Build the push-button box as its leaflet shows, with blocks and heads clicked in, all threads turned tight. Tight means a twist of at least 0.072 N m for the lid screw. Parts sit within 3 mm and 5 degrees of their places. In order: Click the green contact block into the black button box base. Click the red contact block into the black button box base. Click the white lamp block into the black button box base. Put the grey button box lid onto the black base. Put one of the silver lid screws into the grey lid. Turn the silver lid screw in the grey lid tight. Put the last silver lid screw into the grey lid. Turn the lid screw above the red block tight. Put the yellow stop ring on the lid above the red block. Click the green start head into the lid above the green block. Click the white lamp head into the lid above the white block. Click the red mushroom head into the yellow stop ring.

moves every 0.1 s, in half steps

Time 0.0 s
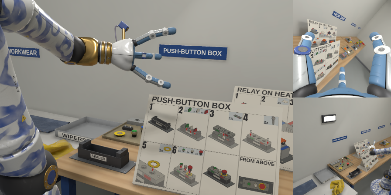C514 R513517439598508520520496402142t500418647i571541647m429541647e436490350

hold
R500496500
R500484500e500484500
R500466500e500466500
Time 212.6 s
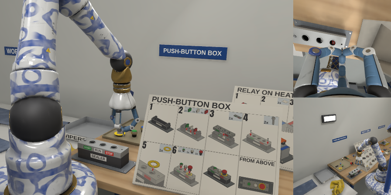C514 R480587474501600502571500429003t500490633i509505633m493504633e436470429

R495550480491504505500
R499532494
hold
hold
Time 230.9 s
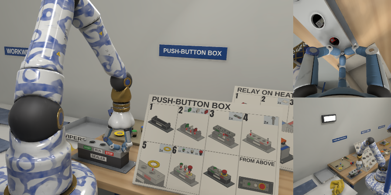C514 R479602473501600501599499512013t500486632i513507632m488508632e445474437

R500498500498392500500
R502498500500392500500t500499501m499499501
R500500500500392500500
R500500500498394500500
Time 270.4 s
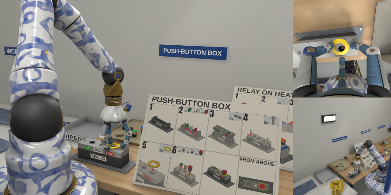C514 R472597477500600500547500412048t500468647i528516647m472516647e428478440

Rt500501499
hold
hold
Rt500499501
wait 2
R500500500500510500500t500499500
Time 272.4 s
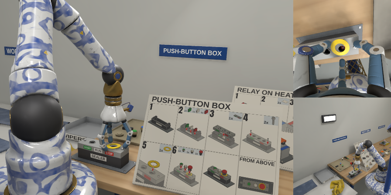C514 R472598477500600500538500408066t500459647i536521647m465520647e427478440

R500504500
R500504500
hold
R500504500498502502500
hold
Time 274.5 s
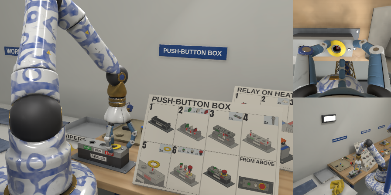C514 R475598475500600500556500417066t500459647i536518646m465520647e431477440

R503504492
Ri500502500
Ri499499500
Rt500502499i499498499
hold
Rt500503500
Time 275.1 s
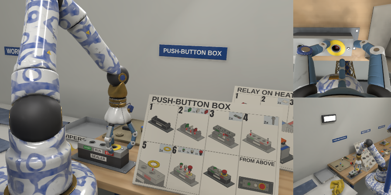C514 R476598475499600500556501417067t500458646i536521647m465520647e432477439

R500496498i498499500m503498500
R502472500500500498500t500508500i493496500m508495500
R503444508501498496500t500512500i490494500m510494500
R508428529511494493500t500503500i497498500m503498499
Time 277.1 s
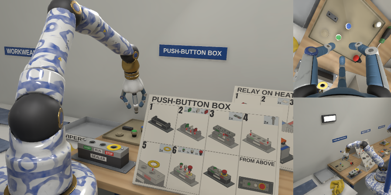C514 R488579535508596528593503464042t500471647i525514646m475514646e441489455

R500548532465484507500
R500552532467484506500
R500558530469486506500
R498560518480490505500
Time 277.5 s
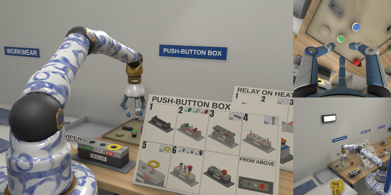C514 R488591541502600504597499475042t500471647i525514646m475514646e449510469

R499558508490494503500
R498534502
R500512502
hold
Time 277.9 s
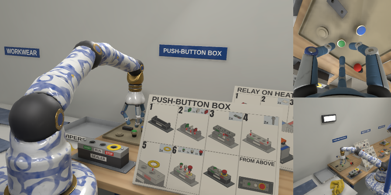C514 R488599542501600499597499477042t500471647i525514646m475514646e451518472

hold
hold
hold
R500498500
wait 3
R498520502
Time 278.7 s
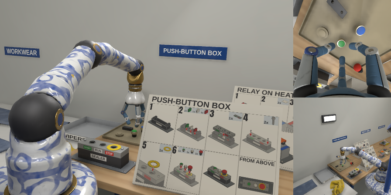C514 R488599542501600500597499477042t500471647i525514646m475514646e451518472

R496540502502500500500
R496550502
R498544500
R500528500
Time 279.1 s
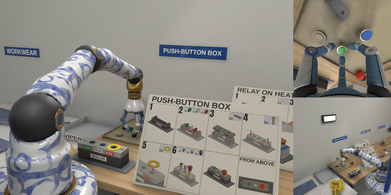C514 R487608543501600500597499477042t500471647i525514646m475514646e451522473

hold
hold
hold
Rt500506500i496498500m504498500
hold
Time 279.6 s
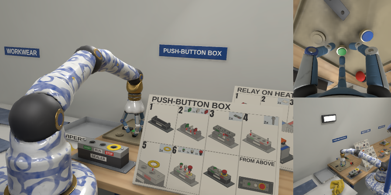C514 R487609543501600501597499477040t500472647i524514646m476514646e451522473

Rt500506500i496498500m504498500
Rt500506500i496498500m504497500
Rt500506500i496498500m504497500
Rt500506500i496498500m504497500
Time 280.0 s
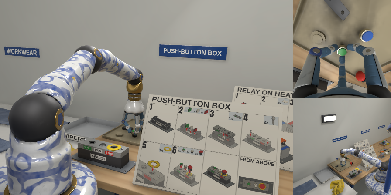C514 R487609543501600501597499477028t500480647i520511647m480512647e451522473

Rt500501500i496497500m500499500
Rt500507497i493496497m507496497
Rt500519489i478487486m523487486
Rt500526485i472484480m530482479
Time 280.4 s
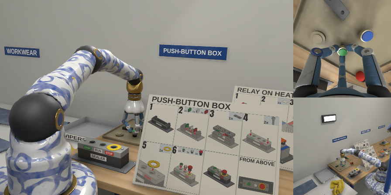C514 R487609543501600501597499477023t500483646i517510646m482511646e451522473

Rt500524486
Rt500523487
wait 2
R500470500
R498440498502500500500e487468490
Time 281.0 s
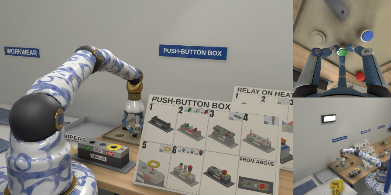C514 R487607543501600501597499477022t500483646i517510646m482511646e451521473

R491418493510506501500
R484414486518514502500
R480424482526518501500
R477440481530520500500
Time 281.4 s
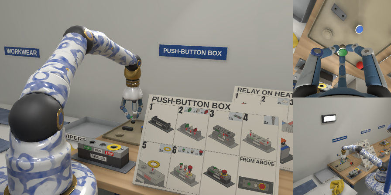C514 R485590541501599513595503470022t500483646i517510646m482511646e445504466

R475448479531520502500
R475450477531520502500
R475452477529520502500
R475454477529522502500
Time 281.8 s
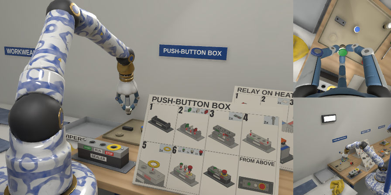C514 R479580537503594535590513458022t500483646i516510646m482511646e438487453

R473454475529524502500
R470456470527524503500
R467460462523528505500t500524486i471484480m530481478
R464466454517532508500
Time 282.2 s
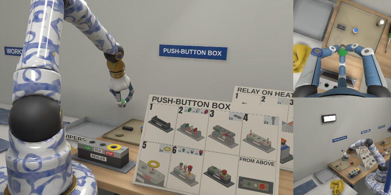C514 R473571531509585551580525445022t500483646i516510646m482511646e435475437

R461478445507534509500
R460492439495534511500t500527484i468483476m533479474
R462506438485532512500t500529481i465481472m536478470
R466514440479528513500t500531480i464480470m538477468
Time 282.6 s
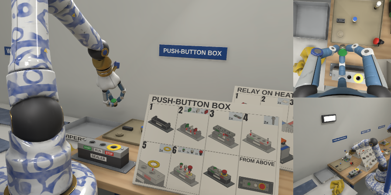C514 R465568518514586549563530428022t500483646i516510645m482511646e426471426

R471522443475526513500e451510498
R473528445472524514500e457514508
R473530447470522514500e463516513
R477528446470520514500e472514516
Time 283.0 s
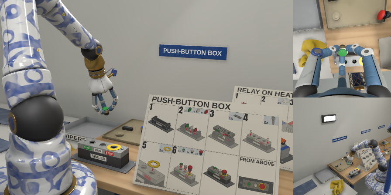C514 R459574506512595530546522414022t500484646i516510645m482511646e418473426

R477530446470520514500
R477532446470520514500
R475536447470520516500
R477542448472520516500
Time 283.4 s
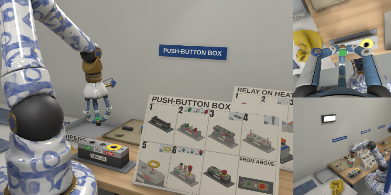C514 R454581494505600509531507405022t500484646i516510645m482511646e415476430

R486550466481514510500
R494552485491506505500t499528483i467481474m536478471
R497534494t499525485i470482477m533480475
R500512498t499526485i469482477m534480474
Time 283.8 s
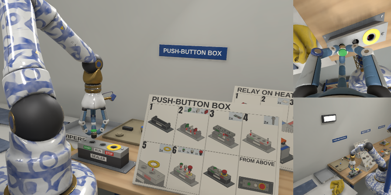C514 R452590489500600499525499403022t500484646i516510645m482511646e414479436

Rt499522488i474485482m529482480
Rt499522488
Rt499522488
R500504502t499522488
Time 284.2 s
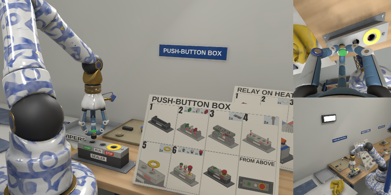C514 R452590489500600500525500403022t500483646i516510645m482511646e414479436

R498508502502500498500
R498510502
R496510499
R498510496
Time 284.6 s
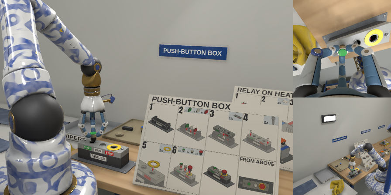C514 R451593489501600500525500403022t500483646i516510645m482511646e413480437

R495508495
R495508495
R496508497
R496510497
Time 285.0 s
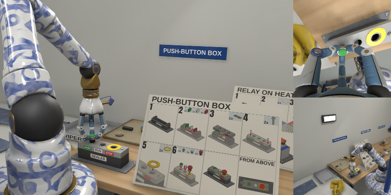C514 R450594488501600500525500403022t500483646i516510645m482511646e412481437

R496510497
R502496502t499523487i472484481m531482478
Rt499523487
Rt499523487
